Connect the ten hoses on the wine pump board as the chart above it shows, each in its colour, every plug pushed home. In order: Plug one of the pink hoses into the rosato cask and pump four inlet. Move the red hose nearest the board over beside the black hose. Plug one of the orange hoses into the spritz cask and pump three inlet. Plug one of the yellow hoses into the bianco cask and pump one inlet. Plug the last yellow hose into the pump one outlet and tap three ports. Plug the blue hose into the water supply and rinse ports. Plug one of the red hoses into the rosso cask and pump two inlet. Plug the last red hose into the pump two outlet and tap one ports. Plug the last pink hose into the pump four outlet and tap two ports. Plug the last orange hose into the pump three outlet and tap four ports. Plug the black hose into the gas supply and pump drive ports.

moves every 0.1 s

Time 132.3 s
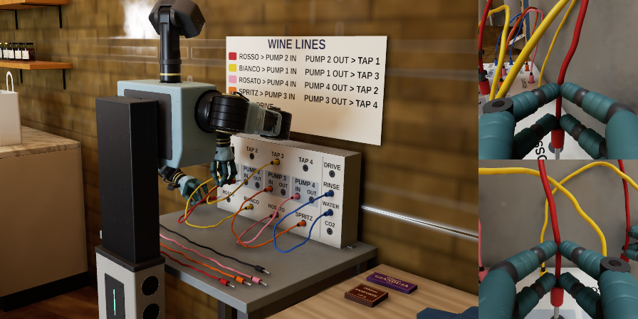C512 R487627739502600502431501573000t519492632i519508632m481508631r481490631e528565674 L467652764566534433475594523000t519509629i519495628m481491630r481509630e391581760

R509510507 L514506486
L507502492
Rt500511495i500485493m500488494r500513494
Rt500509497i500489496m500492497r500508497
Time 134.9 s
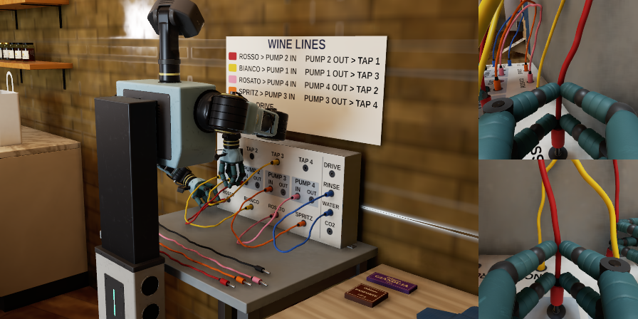C512 R494629745502600502430500572001t519492632i519508632m481508631r481489631e526566675 L476653765563534430477594524000t519509629i519495628m481491630r481509630e399589758

R517503513t500511495i500486494m500489495r500511495 L518500512
R517503513t500512495i500485493m500487494r500513494 L518501513
R518502513t500513494i500483492m500486493r500515493 L518500513
R517502513t500514494i500482491m500484493r500516493 L517500512
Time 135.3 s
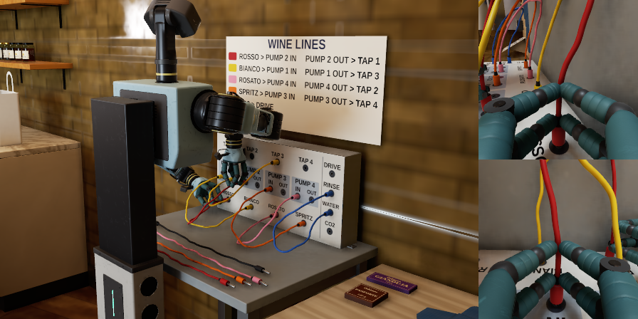C512 R497629748502600502430500572000t519492632i519508632m481508631r481489631e523566676 L479653767563534430477594524000t519508628i519496628m481492629r481509630e407591758

R514503511500500500500t500514493r500517492 L515501510t500496499i500505498m500511496r500489496
Rt500511495i500485493m500488495r500513495 Lt500500501i500500501m500505498r500494498
Rt500512494i500484492m500487494r500514494 Li500501500m500506498
Rt500513494i500483492m500486493r500515493 Lt500498499i500503499m500508497r500491497
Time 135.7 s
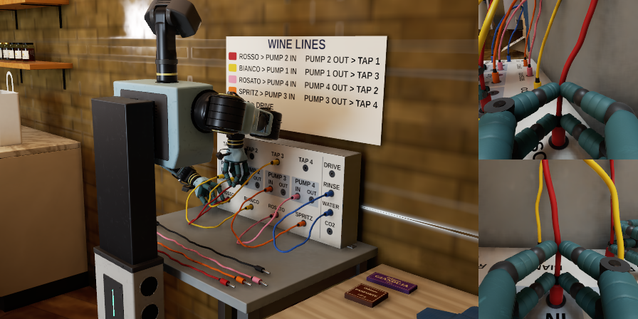C512 R497630749501600501430500571000t519492632i519508632m481508631r481489631e523565677 L480653768563534430476594524000t519508629i519495629m481491630r481510630e409591758

Rt500514494i500482491m500485493r500517493 Lt500496498i500506497m500510496r500489496
R508502504t500512494i500484492m500487493r500515493 L507500504t500497499i500504498m500508497r500491497
R504501502t500504497i500493496m500495497r500507497 L504499501t500501500i500498500m500502499r500497499
R501499499t500496498i500504498m500505499r500498499 L501499500t500506501i500491502m500495500r500503500
R498496497t500493499i500507499m500508500r500495500 L497498499t500507502i500490503m500493501r500506501
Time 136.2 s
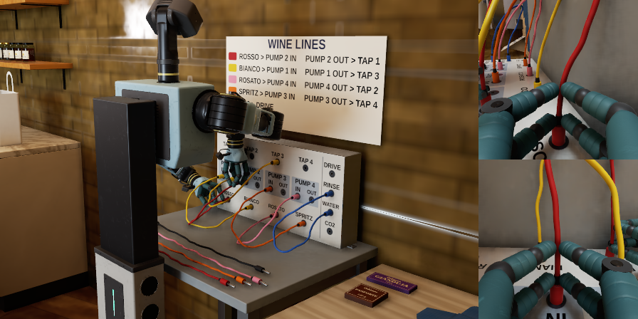C512 R497630748502600502430500572003t519490631i519509631m481510630r481488631e523565676 L480653768563534430476594524004t519511630i519491629m481490630r481511630e407591758

R494490493t499493500i500508500m500508501r500495500 L488494500501500500500m500492501r500506501
R488480487m500506501r500495500 L476486501i500495501m500494501r500505501
R481473482500499500500t500499500i500503500m500502500r500498500 L465473501504500502500m500497501
R478472479499499500500 L460458499507499505500m500500501r500501500e444457508
